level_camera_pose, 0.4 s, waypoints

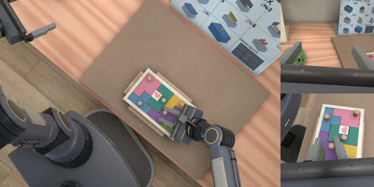R 90 1273 1, -62 73 29, 42 -1 91, 27. L -272 1098 297, 79 39 47, 54 -10 -84, 110. Camera 1384, 1 100 6, 100 -1 0
R522818250438573529542499591027 L432775324579539547554490416110

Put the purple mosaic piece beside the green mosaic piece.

R516803231438573529542499591064 L432774324579539547554490416110
